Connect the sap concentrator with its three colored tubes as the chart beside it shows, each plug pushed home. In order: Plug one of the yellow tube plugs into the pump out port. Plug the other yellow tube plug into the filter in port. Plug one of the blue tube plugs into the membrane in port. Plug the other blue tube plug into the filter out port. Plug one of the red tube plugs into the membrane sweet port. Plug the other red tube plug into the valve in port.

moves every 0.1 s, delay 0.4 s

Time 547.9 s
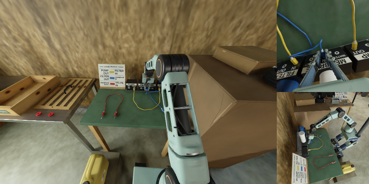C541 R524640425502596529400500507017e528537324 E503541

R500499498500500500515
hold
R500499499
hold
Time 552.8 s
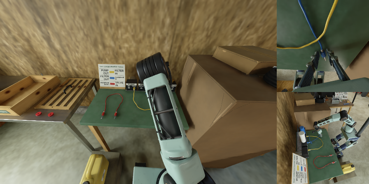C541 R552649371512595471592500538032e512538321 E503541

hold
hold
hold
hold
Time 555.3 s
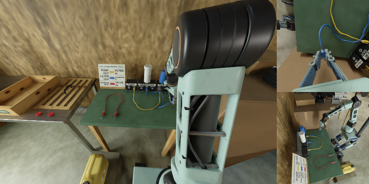C541 R566624370528595514453501588017e525510287 E503541

R500516540501466501500
R501519537502472501500
R500521534502479501500
R500519528501487501500
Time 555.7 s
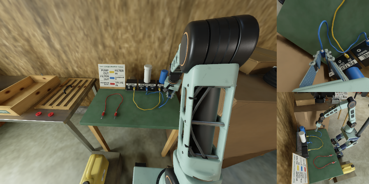C541 R566629390513595527409501541017e536515299 E503541

R500515521501493500500
R500509512
R500504506
R500501503
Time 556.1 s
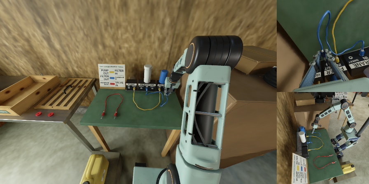C541 R566637403503595530401500511017e543522308 E503541

R500501501
hold
hold
R502500504
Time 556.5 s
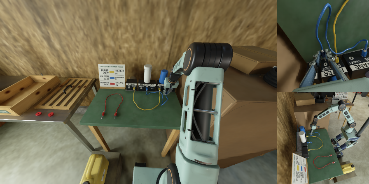C541 R566640408502595531400500507017e546526313 E503541

R503500508500499500500
R504501511
R503500512501499500500
R502500512501499500500
R501500510
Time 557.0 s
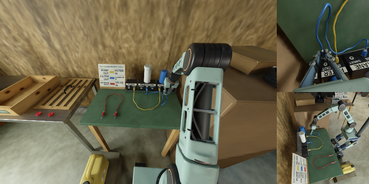C541 R567640409503595531400500507017e546527314 E503541

R500500507
R500500506
R500500504
hold
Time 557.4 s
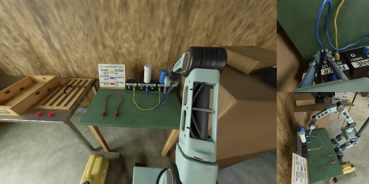C541 R568641413502595532400500505017e547530317 E503541

hold
hold
R500500505
R501500510
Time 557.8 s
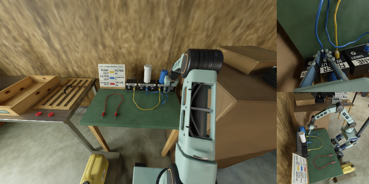C541 R568641416502595532400500505017e547532318 E503541

R501500513
R501500513501500500500
R501500513502500500500
R501500515
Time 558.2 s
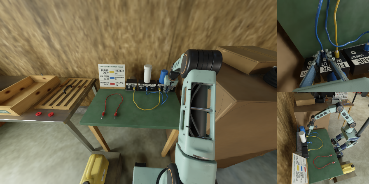C541 R568641417502595531400500505017e548532319 E503541

R501500516
R500500514
R500500512
hold
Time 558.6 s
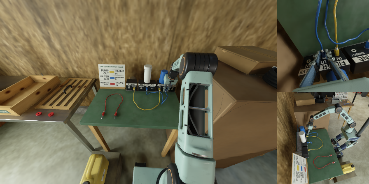C541 R569641421502595531400500505017e548535322 E503541

hold
R500500508
R500500505
R500500501
R500500498502500500500
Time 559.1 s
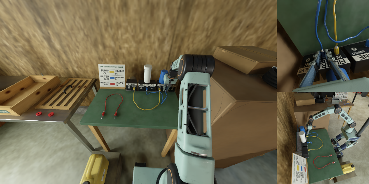C541 R569641422502595530400500505017e548537324 E503541

hold
hold
R500500498500500500515
hold
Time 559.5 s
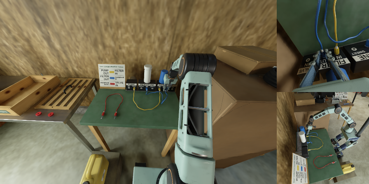C541 R569641421502595532400500505017e548536322 E503541

hold
R500500500
hold
hold
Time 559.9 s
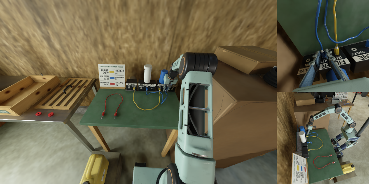C541 R569641421502595532400500505025e548535322 E503541

R498491493500498500500
R495482485500496500500
R489477479500493500500
R481479477499488500500
R471483477499480500500
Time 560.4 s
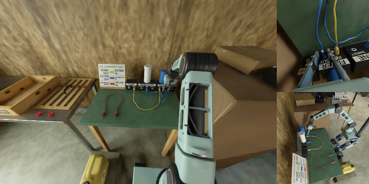C541 R569640420502595532400500505032e548535321 E503541

R462487477499474500500
R456493479499469500500
R452498481499466500500
R450500482500465501500
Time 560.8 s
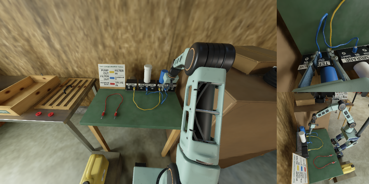C541 R562631412497595532400501490032e547527313 E503541

R449500481500465501500
R449501481499464501500
R450501482499465500500
R450501482500465500500
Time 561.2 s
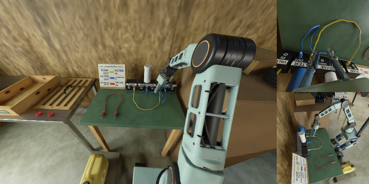C541 R542628403484595527416501446032e548521306 E503541

R450500481500465500500
R450501482499464501500
R451501482499465501500
R450501482500465500500
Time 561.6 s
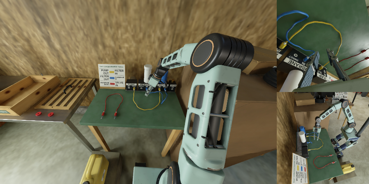C541 R520629396473595515455501411032e549522307 E503541

R450500481500465500500
R451501482500465500500
R452501482500465501500
R451500482500465501500
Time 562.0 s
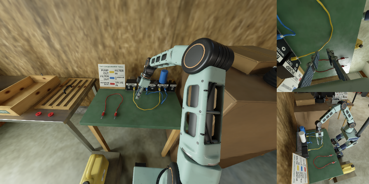C541 R498629388469595498507500400032e546526312 E503541

R451500482500466500500
R451501482500466500500
R451502482500465500500
R452503483500466500500
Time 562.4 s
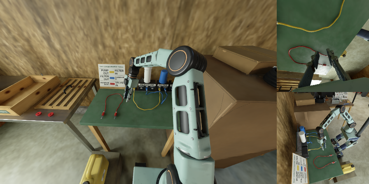C541 R476629380474595482557500418032e538532320 E503541

R452505483500467501500
R457509484500469501500
R463512486500473500500
R472513490501480500500
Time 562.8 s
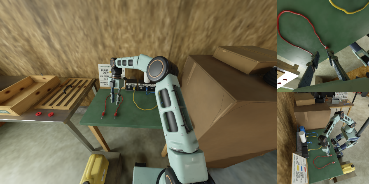C541 R455630373487595472591500458032e522542327 E503541

R481512494501487501500
R490508497500494501500
R495505499500498500500
R499503500500499500500
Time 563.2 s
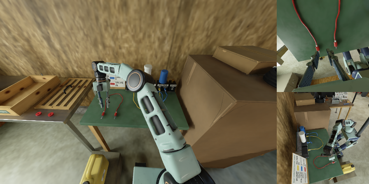C541 R437634367501595468600500501032e502556329 E503541

R500501500
R500500500
hold
hold
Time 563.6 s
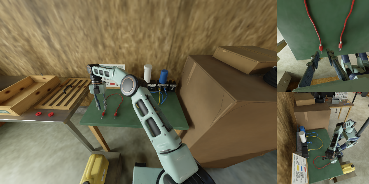C541 R433637365503595469599500510032e496561328 E503541

R499503500500502500500
R499506499500505500500
R498510498500508500500
R497514498500510500500
R497520498500508500500
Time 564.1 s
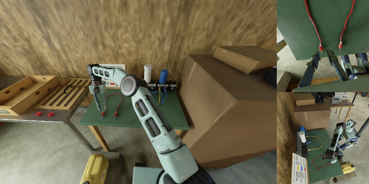C541 R433637365503595469599500510032e496561328 E503541

R499523499500505500500
R500520500
R500513500
R500506500
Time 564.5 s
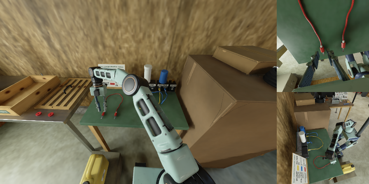C541 R432642365500595469600500498032e497561329 E503541

hold
R500500500
R500500500500501500468
hold
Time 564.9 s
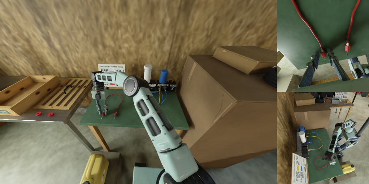C541 R432650364499595469600500495032e498563330 E503541

hold
hold
hold
hold
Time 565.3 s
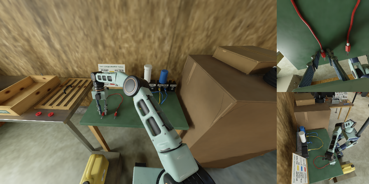C541 R432650364499595469600500495026e498563330 E503541

hold
hold
R500487500
R502473501500502500500
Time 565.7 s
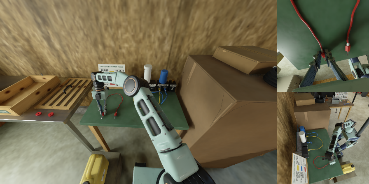C541 R432650364498595469600500494017e498563330 E503541

R507464502501506500500
R513463504500511500500
R522464508500519500500
R530470511499526500500
R536481513499532500500
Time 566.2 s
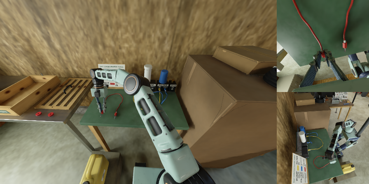C541 R433642365498595469600500492017e499560330 E503541

R541489516500537500500
R543495516500539500500
R544499516499539500500
R543501517499538500500
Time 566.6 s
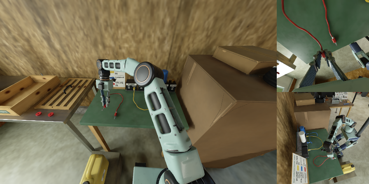C541 R443628368488595472592500461017e510547327 E503541

R543501517500539499500
R544501517500539499500
R544501517500539499500
R544501517500539500500
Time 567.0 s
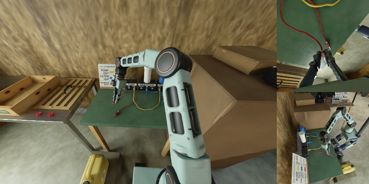C541 R462627375474595483555500417017e528533321 E503541

R543501516500539500500
R544501517500539499500
R545501518500539499500
R545501517500540499500
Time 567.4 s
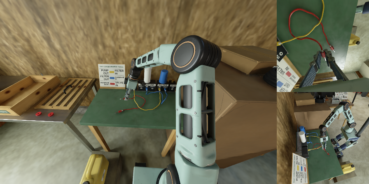C541 R481627382469595500498500400017e537524311 E503541

R545501516500539499500
R544502517500539499500
R545503518500540499500
R543506518500538499500
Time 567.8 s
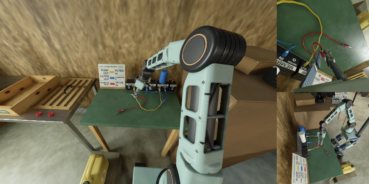C541 R501628389474595518443500418017e539518303 E503541

R540510520500534500500
R534515522500529500500
R526518522500522499500
R516517520500514499500
